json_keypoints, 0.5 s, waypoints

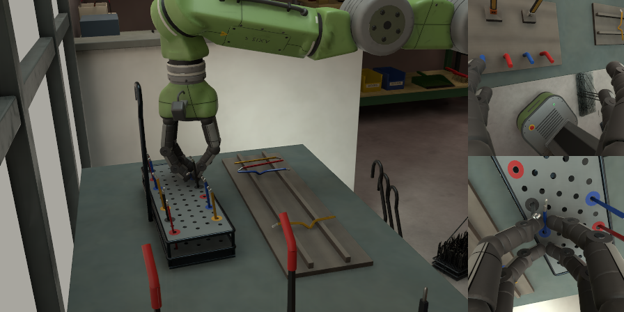R 569 -525 61, 0 0 -100, 66 -75 0, 1, tips 18 -9 147, 18 8 147, -18 6 147, -18 -8 147. L 602 37 140, 11 -58 -81, -59 -69 41, 126, tips 18 74 147, 18 -74 147, -18 -74 147, -18 74 147. Base. Camera 1067 92 394, -65 -67 -37, -71 70 -3
{"right": {"points": [569.0, -525.2, 181.3, 562.4, -517.4, 61.3, 576.0, -532.7, 61.3], "thumb": [18.2, -8.6, 147.2], "index": [18.4, 7.9, 147.2], "middle": [-18.4, 6.5, 146.9], "ring": [-18.4, -8.0, 147.0]}, "left": {"points": [587.9, 106.5, 237.3, 558.5, -13.5, 170.3, 644.6, 88.0, 110.0], "thumb": [18.4, 74.0, 146.6], "index": [18.4, -74.1, 146.5], "middle": [-18.4, -74.1, 146.5], "ring": [-18.4, 74.1, 146.5]}, "base": [0.0, 0.0, 0.000]}

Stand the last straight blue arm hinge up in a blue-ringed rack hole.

{"right": {"points": [573.2, -521.9, 182.0, 565.7, -515.5, 62.0, 579.0, -530.3, 62.0], "thumb": [18.2, -4.8, 145.3], "index": [18.4, 3.0, 145.3], "middle": [-18.4, 2.5, 144.9], "ring": [-18.4, -4.1, 145.0]}, "left": {"points": [587.5, 106.9, 237.1, 558.2, -13.2, 170.2, 644.2, 88.4, 109.9]}, "base": [0.0, -0.4, 0.000]}
